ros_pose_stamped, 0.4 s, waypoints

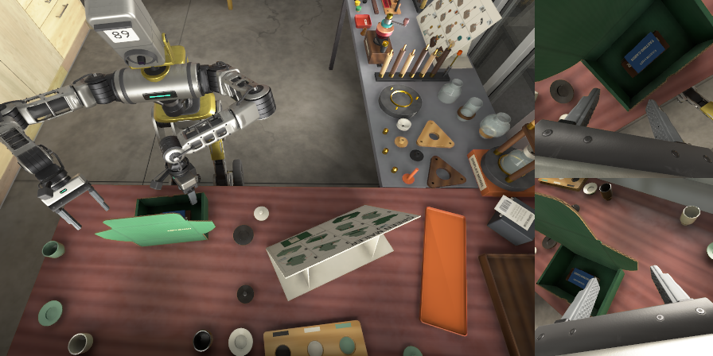R 538 -188 235, 53 37 -77, 57 -82 0, 80. L 463 81 171, 19 -7 -98, -81 -57 -12, 72. Base. Camera 876 333 1014, -46 2 -89, 10 99 -3
right_pose: {position: {x: 0.5377, y: -0.1876, z: 0.2353}, orientation: {x: -0.896, y: -0.283, z: -0.326, w: 0.103}}
right_gripper: {position: 0.0799}
left_pose: {position: {x: 0.4628, y: 0.0808, z: 0.1711}, orientation: {x: -0.880, y: 0.463, z: -0.102, w: 0.013}}
left_gripper: {position: 0.0720}
base: {forward: 0.0000, left: 0.0000, turn_left: 0.000}

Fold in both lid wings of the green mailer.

right_pose: {position: {x: 0.5378, y: -0.1876, z: 0.2353}, orientation: {x: -0.896, y: -0.283, z: -0.326, w: 0.102}}
left_pose: {position: {x: 0.5174, y: 0.1531, z: 0.2217}, orientation: {x: -0.906, y: 0.305, z: -0.284, w: -0.080}}
left_gripper: {position: 0.0796}
